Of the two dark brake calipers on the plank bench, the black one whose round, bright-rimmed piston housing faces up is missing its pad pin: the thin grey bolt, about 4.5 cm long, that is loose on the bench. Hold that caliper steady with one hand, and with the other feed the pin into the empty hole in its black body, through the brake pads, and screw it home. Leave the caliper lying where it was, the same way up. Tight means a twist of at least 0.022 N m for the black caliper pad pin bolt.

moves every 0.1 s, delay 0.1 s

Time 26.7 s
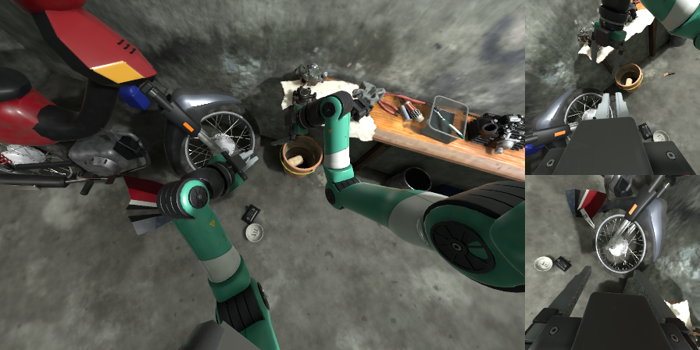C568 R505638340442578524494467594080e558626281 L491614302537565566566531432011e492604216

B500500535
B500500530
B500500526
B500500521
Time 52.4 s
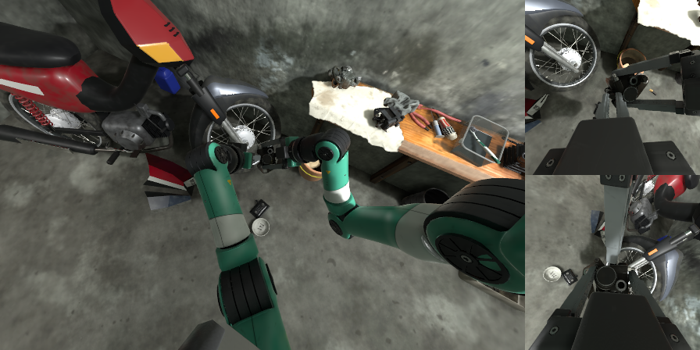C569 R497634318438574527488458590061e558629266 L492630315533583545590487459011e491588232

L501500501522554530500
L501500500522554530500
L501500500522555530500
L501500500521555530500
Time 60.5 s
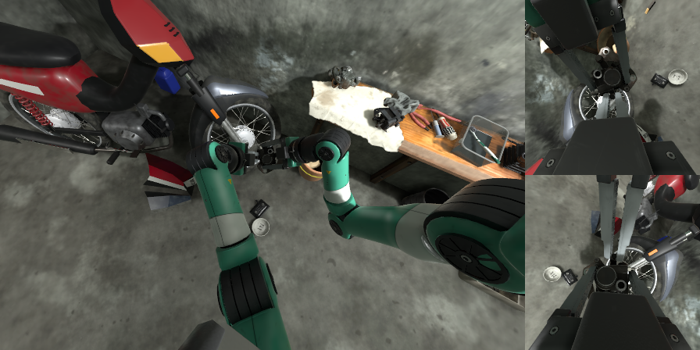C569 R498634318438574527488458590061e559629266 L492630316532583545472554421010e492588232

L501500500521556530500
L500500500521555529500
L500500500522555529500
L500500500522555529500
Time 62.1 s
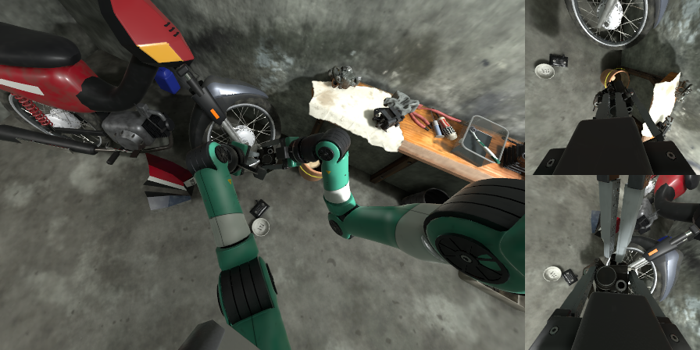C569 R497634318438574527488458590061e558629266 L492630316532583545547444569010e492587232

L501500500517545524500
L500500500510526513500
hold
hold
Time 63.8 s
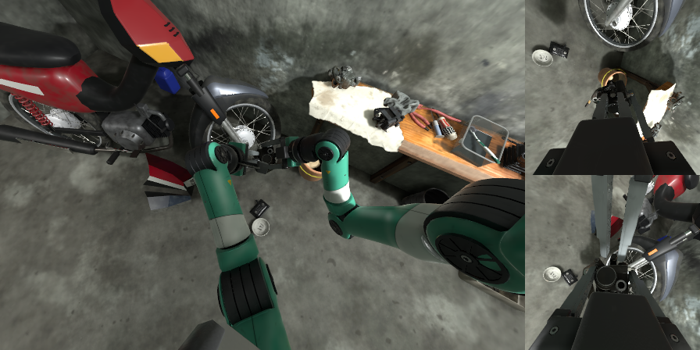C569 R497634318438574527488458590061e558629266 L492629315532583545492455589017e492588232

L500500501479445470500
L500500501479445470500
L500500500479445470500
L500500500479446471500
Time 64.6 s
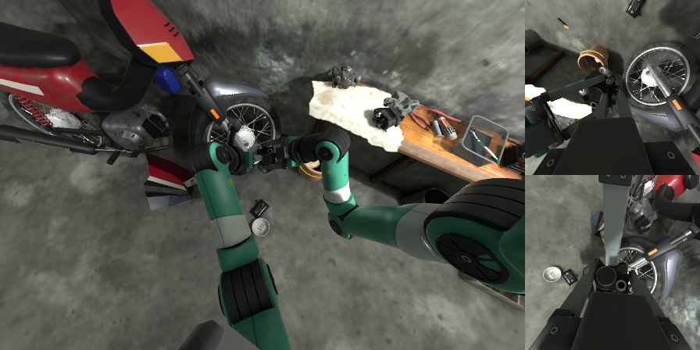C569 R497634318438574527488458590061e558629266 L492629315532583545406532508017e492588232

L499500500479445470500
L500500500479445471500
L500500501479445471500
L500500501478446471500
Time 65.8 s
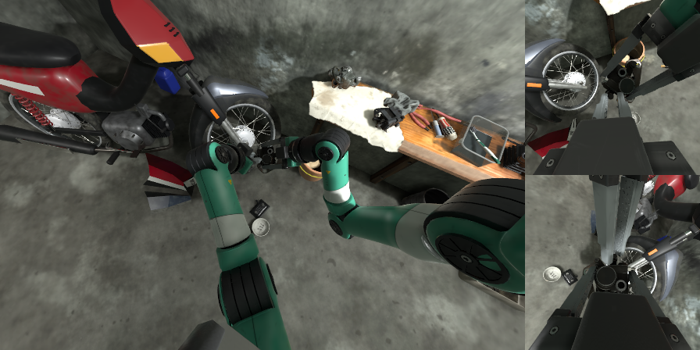C569 R497634318438574527488458590061e558629266 L492630315532583545586494450017e492588232

L500501501480449472497
L500500501486465481500
L499500500493483491500
L500499500
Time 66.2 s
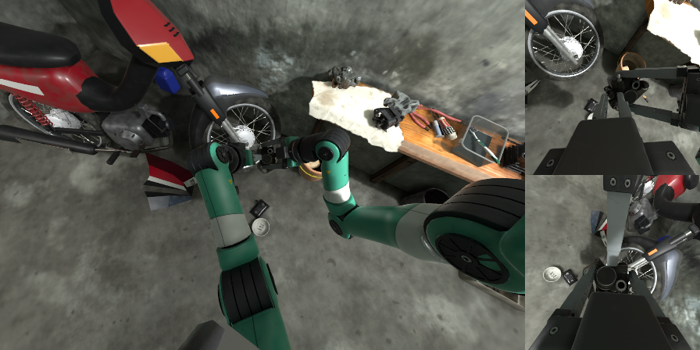C569 R497634318438574527488458590061e558629266 L492630315532583545594465498017e492588232

hold
hold
L500500501501500500497
hold
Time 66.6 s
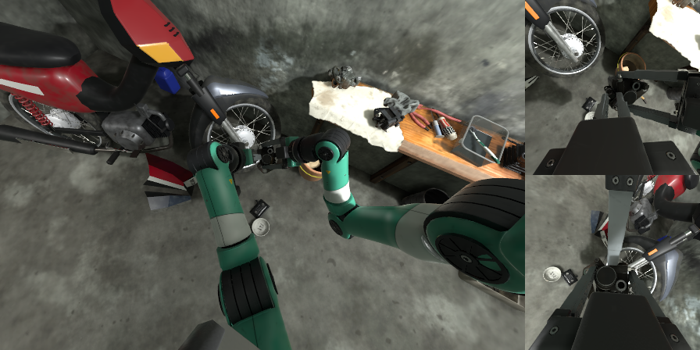C569 R497634318438574527488458590061e558629266 L492630315532583545594465499012e492588232

L501500501500500500497
hold
L500500501501504501500
L500500500508520510500
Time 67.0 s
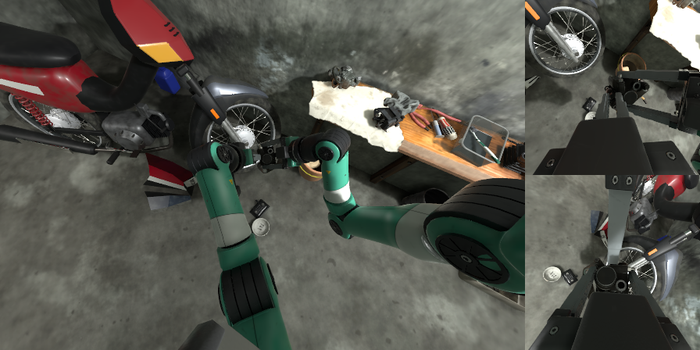C569 R498634319438574527489458590061e558629266 L492630315532583545594465498011e492588232

L500500500515538520500
L501500500520550527500
L501500501521554529500
L502500501521555529500
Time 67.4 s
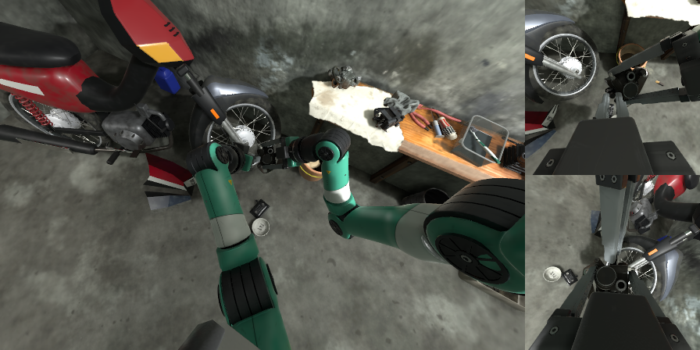C569 R498634318438574527488458590061e559629266 L492630315532583545583499444011e492588232

L501500501521555529500
L502500500521556529500
L502500500522556530500
L501500500522555530500
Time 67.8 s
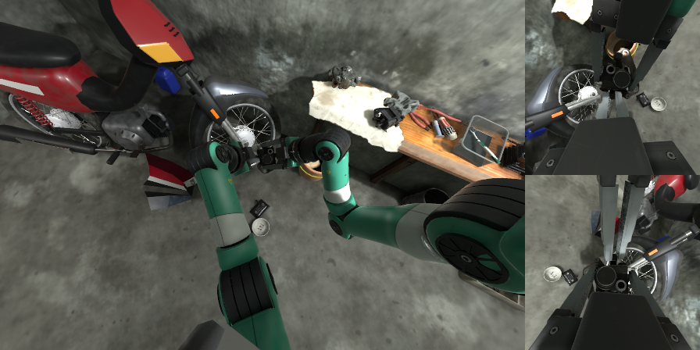C569 R497634318438574526488458590061e559629266 L492630315532583545521540411010e492587232

L501500500521555529500
L501500499521555529500
L501500500521555529500
L501500499521555530500
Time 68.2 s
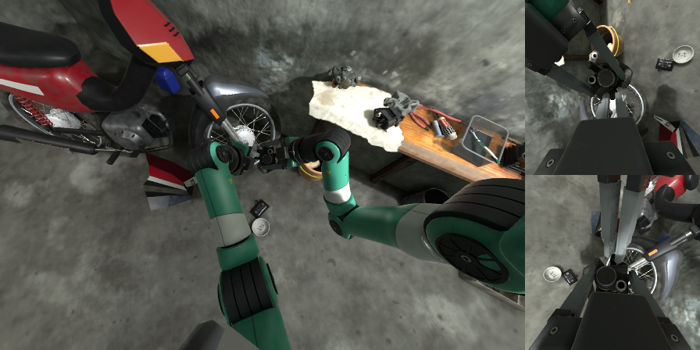C569 R497634318438574526488458590061e559629266 L492630316532583545446555437010e492588232

L501500500521556530500
L501500500521556529500
L500500500521556529500
L500500500522555529500
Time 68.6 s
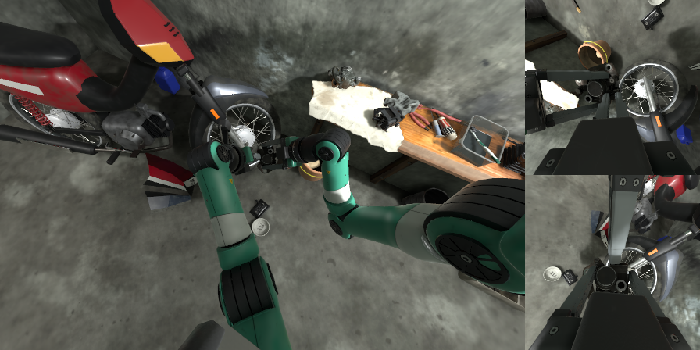C569 R497634318438574527488458590061e558629266 L492630316532583545406534505010e492587232

L501500500522555529500
L501500500521555529500
L501500500521555529500
L501500500521555529500
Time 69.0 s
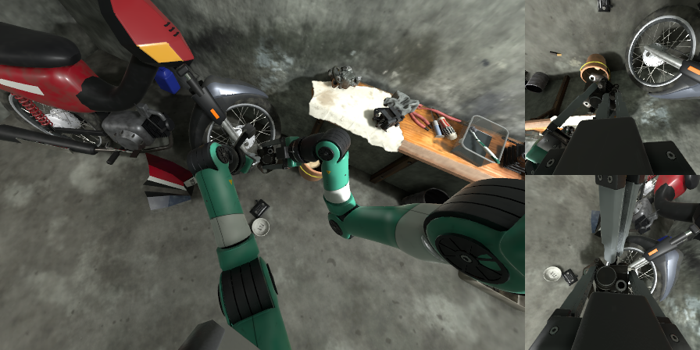C569 R498634318438574527488458590061e558629266 L492630316532583545429490569010e492588232

L501500500521555529500
L501500500521556530500
L501500500521556530497
L501500500521555529507
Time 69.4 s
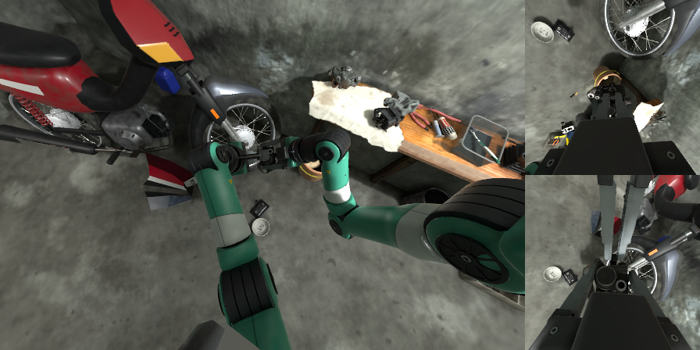C569 R497634318438574527488458590061e559629266 L492630316532583545499452588010e492588232

L501501500521555529500
L501501499521555529500
L501501499520552528500
L501500500514536519500
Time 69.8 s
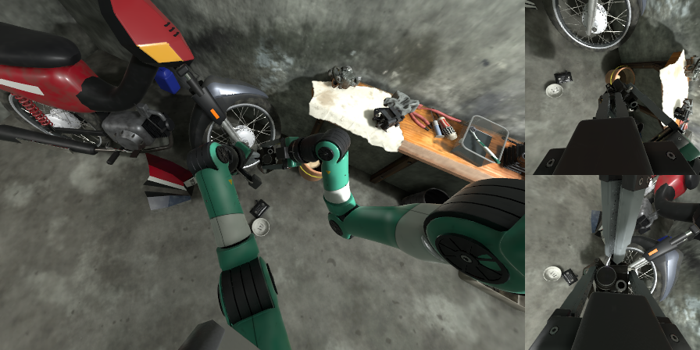C569 R497634318438574527488458590061e558629266 L492630315532583546569447549010e492588232

hold
L501500500501505502500
hold
hold
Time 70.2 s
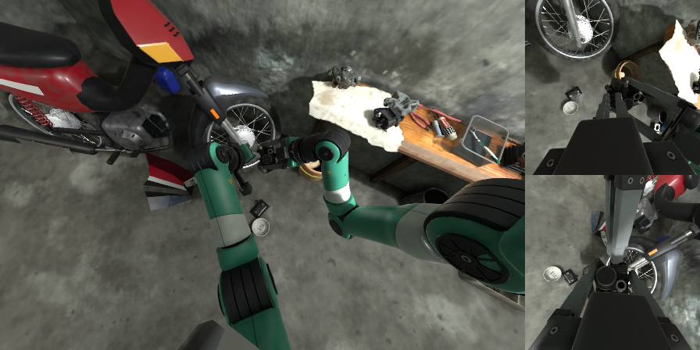C569 R497634318438574527488458590061e558629266 L492630316532583545580450535010e492588232

L501501500500500500510
L501501500500500500507
hold
hold
L500499500498497498500
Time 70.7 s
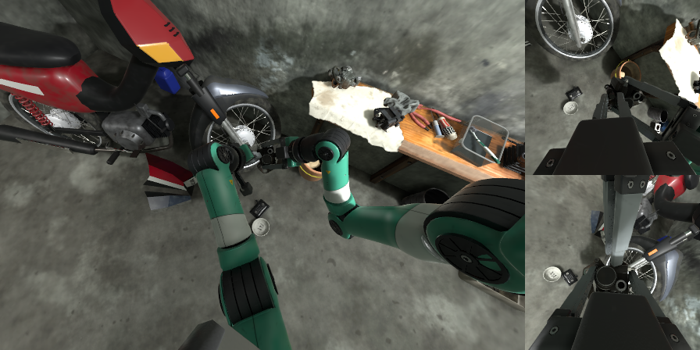C569 R497634318438574527488458590061e558629266 L492630315532583545580450534017e492588232

L499499500492481489500
L499498499485462479500
L499498499480450473500
L500497499479446471500
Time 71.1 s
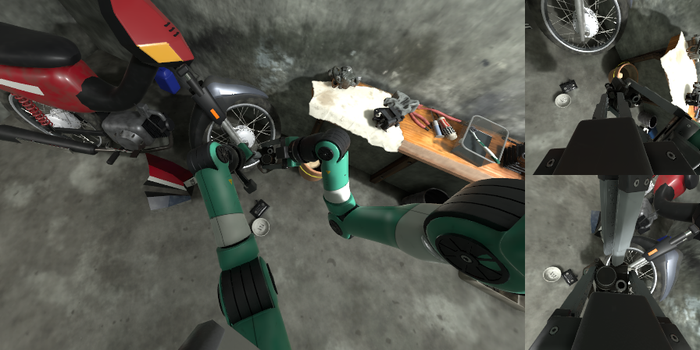C569 R497634318438574527488458590061e558629266 L492630315533583545556445562017e492588232

L500498500479445471500
L500499500479445471500
L500500500478446470500
L500500501479446470500
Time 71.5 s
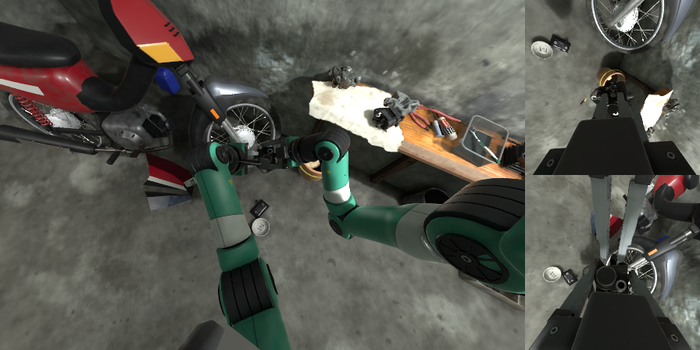C569 R497634318438574527488458590061e558629266 L492629315532583545481459589017e492588232

L500500501479445470500
L500500500478445471500
L500500500478445471500
L500500501478445471500
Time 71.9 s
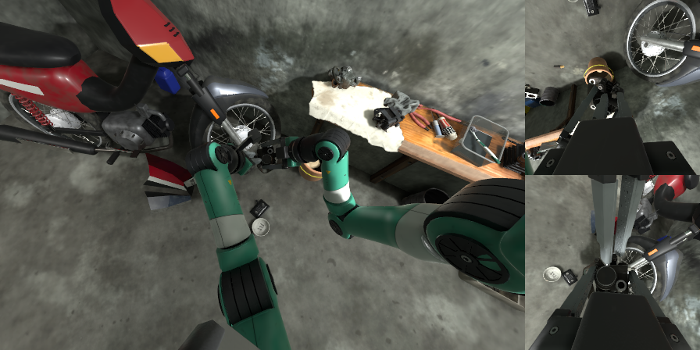C569 R497634318438574527488458590061e558629266 L492629315533583545419501558017e492588232

L500500501479445471500
L500500501479446471500
L500500500479446471500
L500500500479445471500
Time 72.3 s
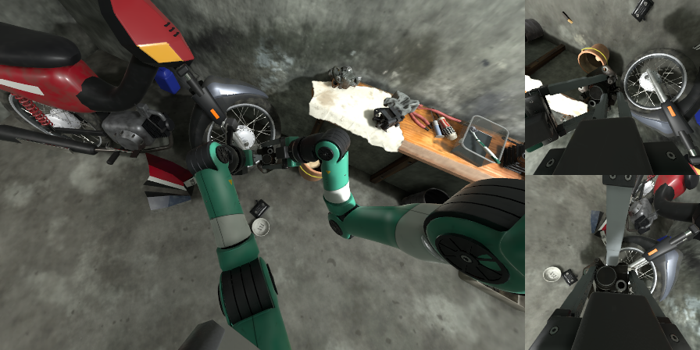C569 R497634318438574527488458590061e558629266 L492629315533583545410541489017e492588232

L499500500478445471500
L500500501478445470500
L500499501479445470500
L500500501479445471500
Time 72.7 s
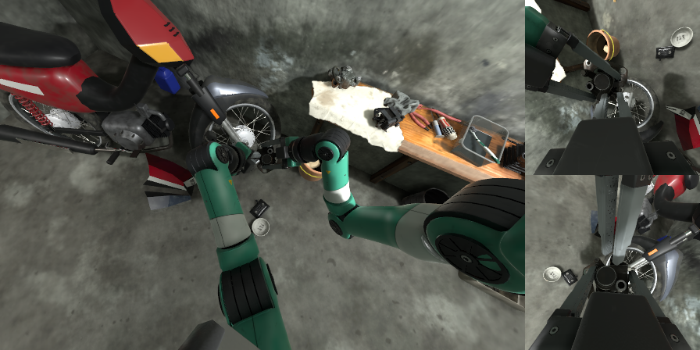C569 R497634318438574527488458590061e558629266 L492629315533583545461555426017e492588232

L500500500478446471500
L500500501478446471500
L499500501479445471500
L499502501479445471500
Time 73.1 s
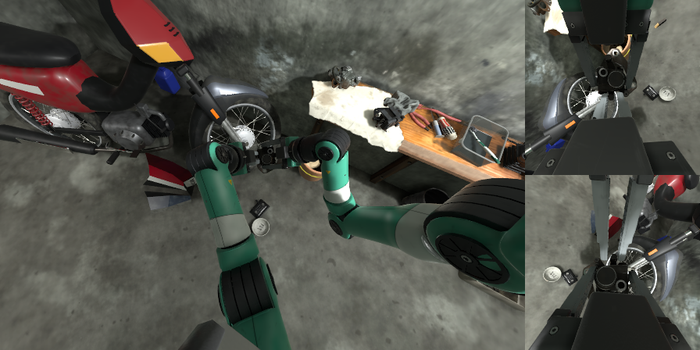C569 R497634318438574527488458590061e558629266 L492629315533583545538532413017e492588232

L500503501478445470500
L501503502478446470500
L501501502478446471500
L500500501480449473497
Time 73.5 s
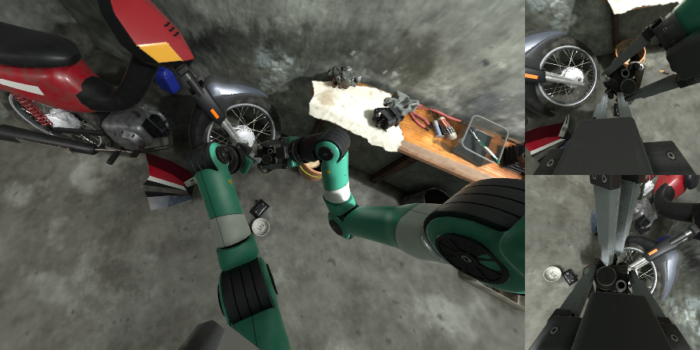C569 R497634318438574527488458590061e558629266 L492630315533583545590488458017e492587232

L500500500486465481500
L500500500493483490500
L500500500498495497497
hold
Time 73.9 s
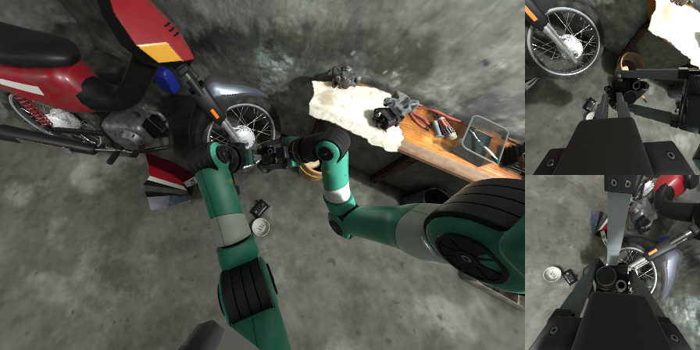C569 R497634318438574527488458590061e558629266 L492630315533583545593464498014e492587232

L501499501501501500497
L501499501500501500500
hold
L501500501502503502500
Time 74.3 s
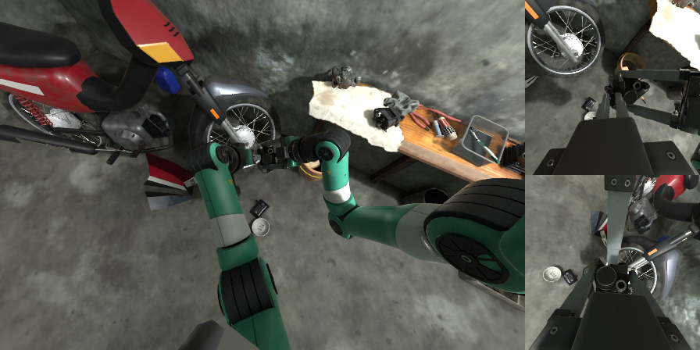C569 R497634318438574527489458590061e558629266 L492630315532583545593464499010e492587232

L501500501508520510500
L501500500515538520500
L501499500520551527500
L501499501522555529500
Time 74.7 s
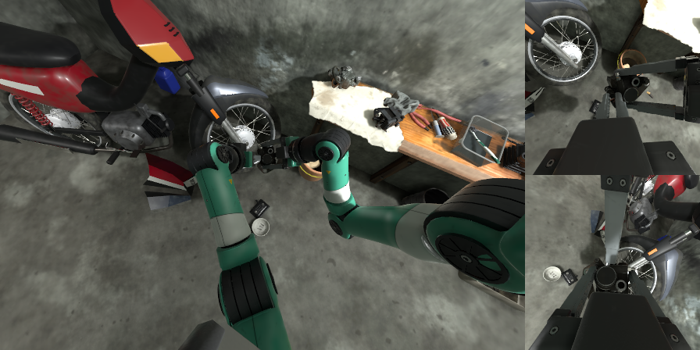C569 R498634318438574527488458590061e558629266 L492630315532583545593481468010e492588232

L502499501522556529500
L502500501522556529500
L502500500521556529500
L502500500521556529500
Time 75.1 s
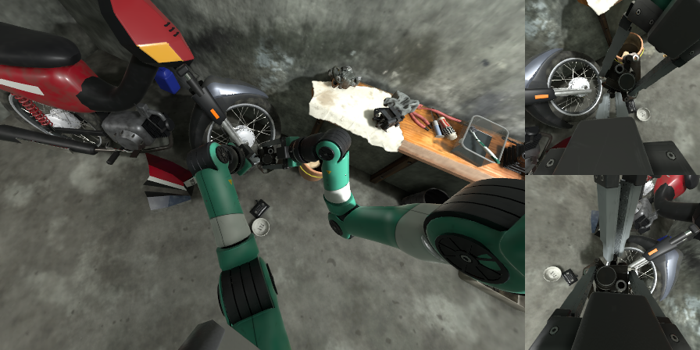C569 R498634318438574527488458590061e559629266 L492630315532583545549526417009e492588232

L503500500521556529500
L503500500522556529500
L503500499522556529500
L502501499522556529500
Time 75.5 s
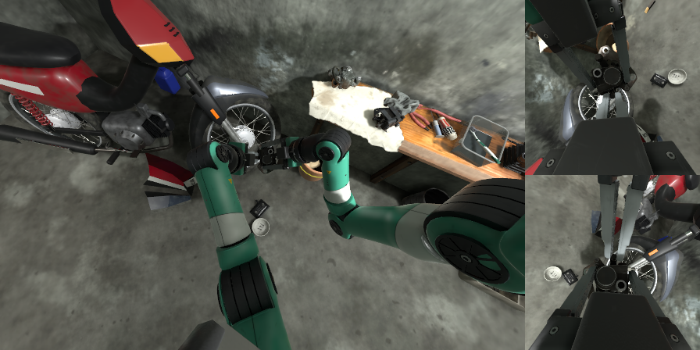C569 R498634318438574526488458590061e559629266 L492630316532583545473554420010e492588232

L502501499521556529500
L502501499521556530500
L502501499521556530500
L502501499521556529500
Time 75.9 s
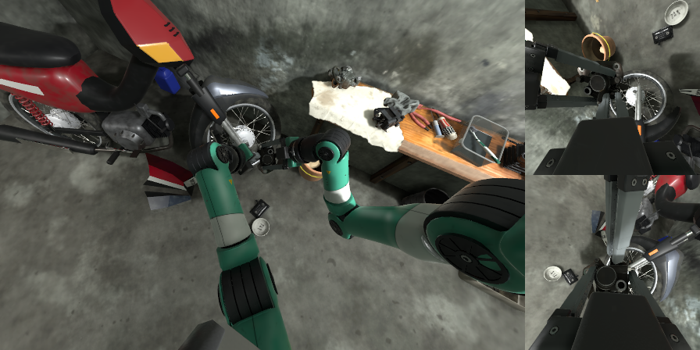C569 R498634318439574526488458590061e559629266 L492630316532583546414546476010e492588232

L501501500521556529500
L502501500521556529497
L502501500521556529500
L502501500521556529500
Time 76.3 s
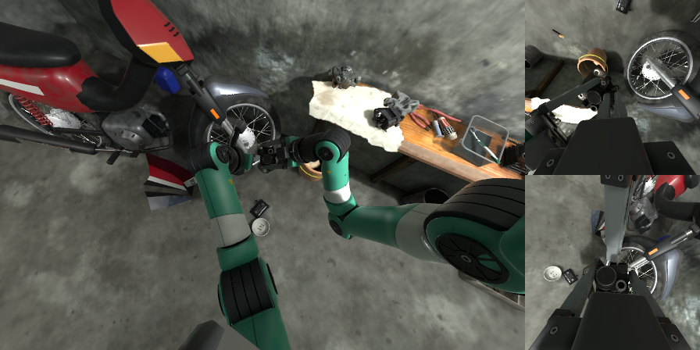C569 R498635318439574527488458590061e559629266 L492630315532583545412507548007e492588232

L503502500521557529500
L502502500519551526500
L502502500512532517500
L502502500505514507500
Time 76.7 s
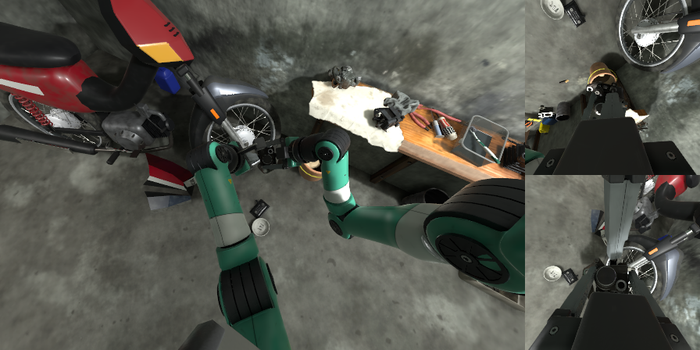C569 R498635318439575527488458590061e558629266 L492630315532583545464467587000e492587232

hold
hold
L502501500500501500500
hold
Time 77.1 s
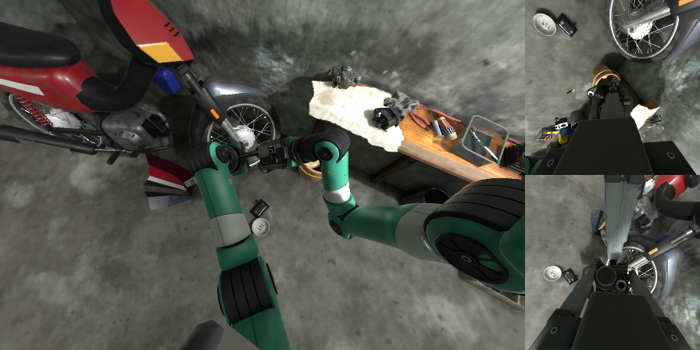C569 R498635318439575527488458590061e558629266 L492630315532583545471463588000e492588232

hold
hold
R500498500500500500500 L500500501500500500500
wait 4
L500500500500500500517
hold
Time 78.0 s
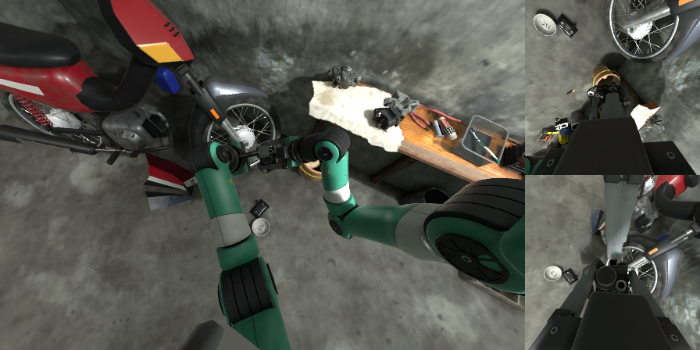C569 R498635318439575527488458590061e558629266 L492630315532583545471463588000e492588232

hold
hold
hold
hold
L499499501492481489500
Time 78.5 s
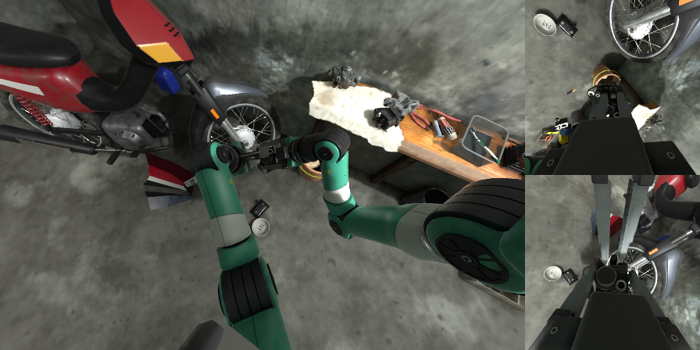C569 R498635318439575527488458590061e558629266 L492630315532583545471463588017e492588232

L499499501485461478500
L499498501479448470500
L500499501478445469500
L500499502477445469500
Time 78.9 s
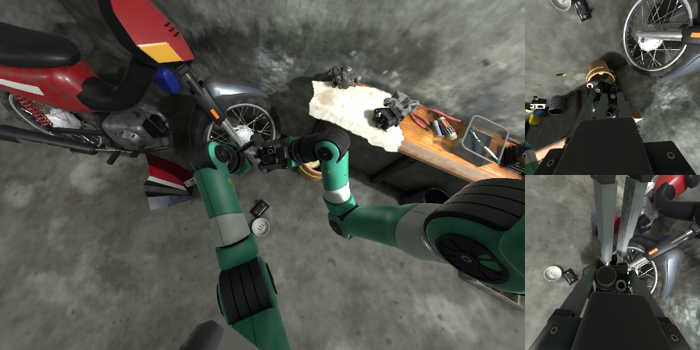C569 R498635318439575527488458590061e558629266 L492630315533583545427493568017e491586232

L500501502477445469500
L500501501477446469500
L500500501477446470500
L499500501477446471500
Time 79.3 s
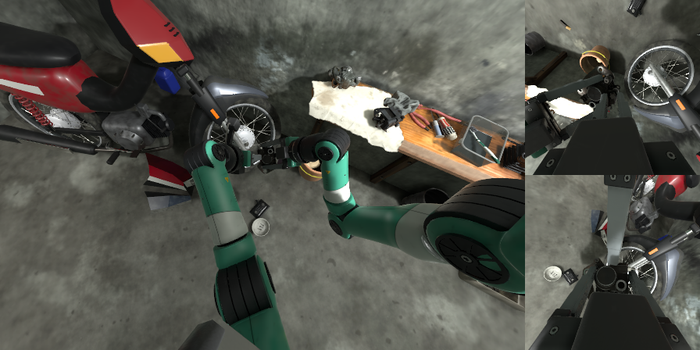C569 R498635318439575527488458590061e558629266 L492630316535582544408539501017e490585233

L499500501477446472500
L500500501477447472500
L500499500477447472500
L500499500477447472500
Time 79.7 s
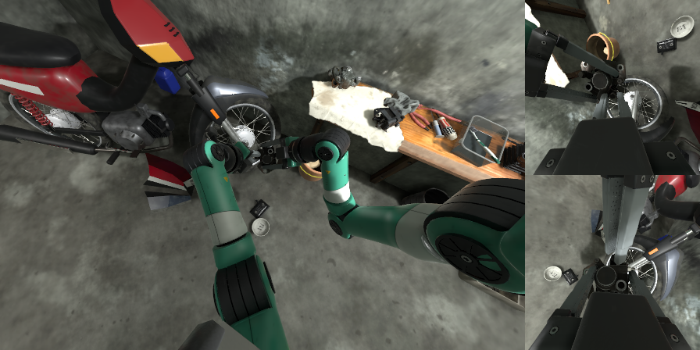C569 R498635318439575527488458590061e558629266 L492630316535582544450557435017e490585233

L500500500477446472500
L500500501477446471500
L500500501478446471500
L500501501477447471500
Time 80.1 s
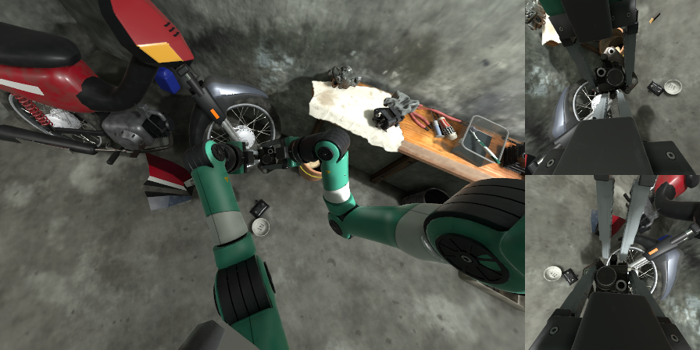C569 R498635318439575527488458590061e558629266 L492630316535582544524538411017e491585233

L500502501477447472500
L500502502477447472500
L500502502477447472500
L500501501477447471500
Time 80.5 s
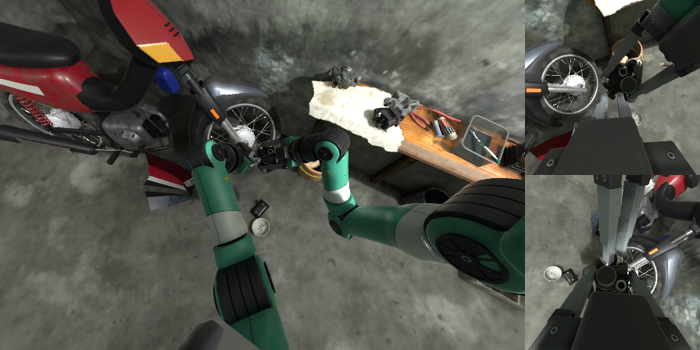C569 R498635318439575527488458590061e558629266 L492631316535583544583495444017e491585233

L500501501479449473497
L499500501485465481500
hold
L500499500498496497497
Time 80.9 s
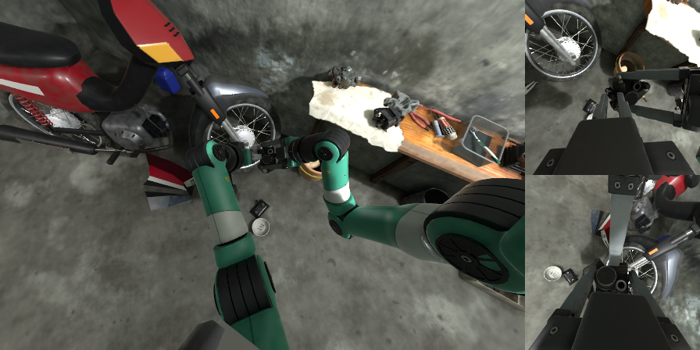C569 R498635318439575527488458590061e558629266 L492631316535582544592461499014e490584233

hold
L500500500500500500497
hold
hold
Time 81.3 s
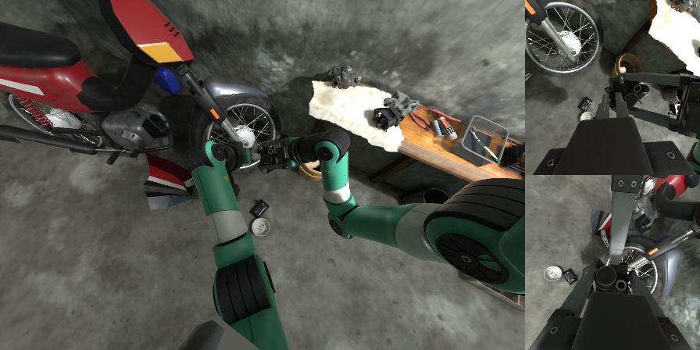C569 R498635318439575527488458590061e558629266 L492631316536582544592460501010e490585233

L500500501502503502500
L500500501509519511500
L500500501516537520500
L500500501521550527500
